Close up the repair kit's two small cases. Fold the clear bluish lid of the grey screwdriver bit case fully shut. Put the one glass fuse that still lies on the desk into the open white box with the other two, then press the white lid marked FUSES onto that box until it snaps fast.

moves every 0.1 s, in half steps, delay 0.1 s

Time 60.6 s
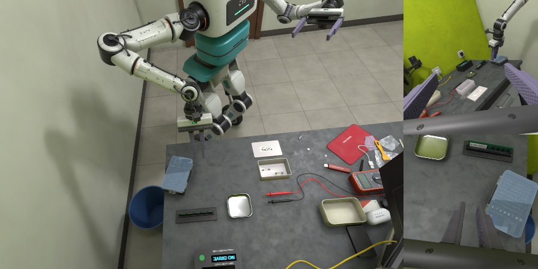C555 R485693354506586450401500488022e414606409 L597637458440507421423522560128e604670568

R604494529500482500500
R604494529500482500506
R601496529499480499500
R601496529499480499505
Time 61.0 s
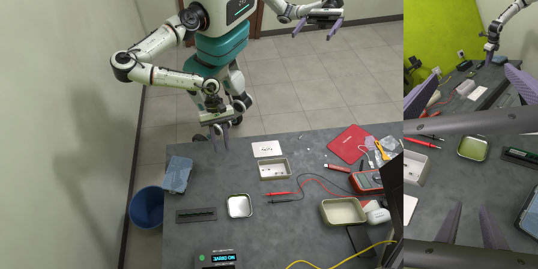C555 R507691361513586451403500474034e425617399 L597637458440507420423522560128e604670568

R602498530499482499500
R604500529499482499503e576550462
R602502528500482500500e582540465
R602502528500482500503
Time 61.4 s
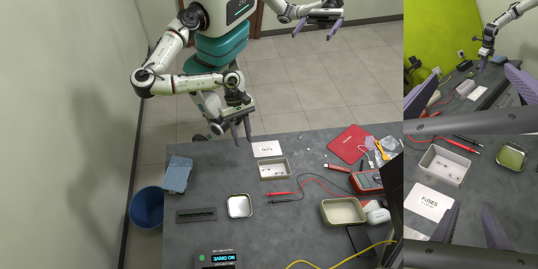C555 R530691367520586453408500461042e442628390 L597637458440507420423522560128e604670568

R602504530499482499500
R601508532499484499504
R601508529499484499500
R602506528499482499503
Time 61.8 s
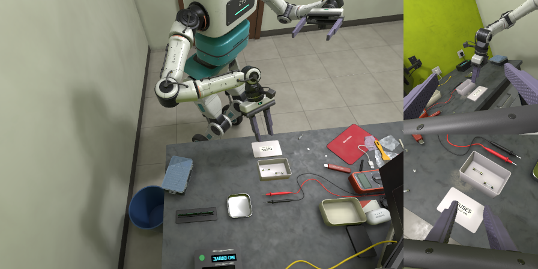C555 R553693374526586455414500450049e462636387 L597637458440507420423522560128e604670568

R602506530499482499500
R601506532499482499503
R601508529499482499500
R599512528499482499500
